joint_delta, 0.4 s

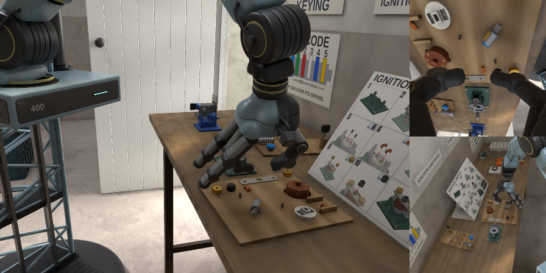R joints -14 38 -20 104 36 51 114, 698 59 88, -8 26 -96, -79 -60 -10, 35, tips 0 -30 158, 30 125 157, 0 28 160, -30 125 157. Torso joints 469. Camera 887 -555 376, -44 83 -33, 88 48 3

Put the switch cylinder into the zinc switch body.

R581540517464578595536501t500500500i500500500m500500500r500500500
